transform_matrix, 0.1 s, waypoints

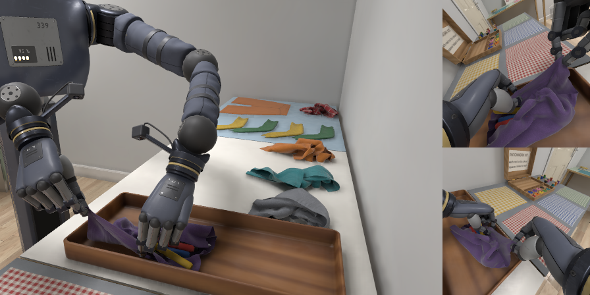R 536 -62 101, 23 40 -88, 88 -47 2, 0, tips 15 41 123, 17 53 124, 7 45 63, -10 42 56, -22 42 51. L 626 7 37, -16 -22 -96, -64 77 -7, 0, tips 16 -40 123, 16 -54 124, 6 -44 69, -10 -40 61, -21 -40 55. Base. Camera 1056 -220 401, -69 64 -34, 67 74 4
right matrix: 0.409 0.882 0.234 0.536 0.784 -0.471 0.404 -0.062 0.467 0.019 -0.884 0.101; gripper: 0.000; thumb: 0.015 0.041 0.123; index: 0.017 0.053 0.124; middle: 0.007 0.045 0.063; ring: -0.010 0.042 0.056; little: -0.022 0.042 0.051
left matrix: -0.753 -0.640 -0.156 0.626 -0.606 0.766 -0.217 0.007 0.258 -0.069 -0.964 0.037; gripper: 0.000; thumb: 0.016 -0.040 0.123; index: 0.016 -0.054 0.124; middle: 0.006 -0.044 0.069; ring: -0.010 -0.040 0.061; little: -0.021 -0.040 0.055
base: 0.000 0.000 0.000

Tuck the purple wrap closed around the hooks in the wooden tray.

right matrix: 0.413 0.882 0.226 0.536 0.788 -0.471 0.398 -0.062 0.457 0.013 -0.889 0.101; thumb: 0.017 0.052 0.118; index: 0.019 0.042 0.119; middle: 0.007 0.045 0.064; ring: -0.011 0.042 0.056
left matrix: -0.747 -0.646 -0.154 0.625 -0.614 0.760 -0.212 0.008 0.254 -0.064 -0.965 0.039; thumb: 0.016 -0.052 0.118; index: 0.018 -0.041 0.119; middle: 0.006 -0.044 0.066; ring: -0.010 -0.040 0.058; little: -0.021 -0.039 0.054
base: 0.000 0.000 -0.001
